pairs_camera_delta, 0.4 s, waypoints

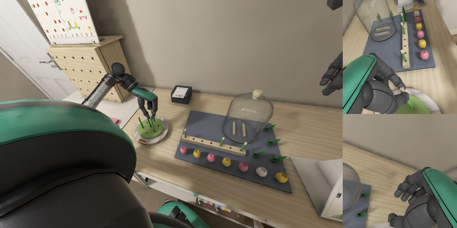R 391 -72 283, 10 71 69, 66 -57 49, 30, tips 15 24 125, 21 69 126, 4 70 125, -12 70 122, -28 72 109. L -92 10 511, 8 91 41, -99 5 9, 0, tips 16 -37 124, 16 -56 126, 7 -45 64, -10 -43 57, -21 -42 51. Base. Head 42 38. Camera 501, -10 -71 -70

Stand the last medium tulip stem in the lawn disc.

R: position x=+0 y=+0 z=+0 grip=-1 thumb thumb_x=+0 thumb_y=+0 thumb_z=+0 index index_x=+0 index_y=+0 index_z=+0 middle middle_x=+0 middle_y=-1 middle_z=+0 ring ring_x=+0 ring_y=+0 ring_z=+0 little little_x=+0 little_y=+0 little_z=+0 | L: position x=+3 y=+4 z=+5 rotation rx=+0.0 ry=+0.0 rz=+0.0 thumb thumb_x=+1 thumb_y=-7 thumb_z=-2 index index_x=+1 index_y=+7 index_z=-2 middle middle_x=+0 middle_y=+0 middle_z=+0 ring ring_x=+0 ring_y=+0 ring_z=-1 little little_x=+0 little_y=+1 little_z=+0 | base forward=+0 left=+0 turn_left=+0.0
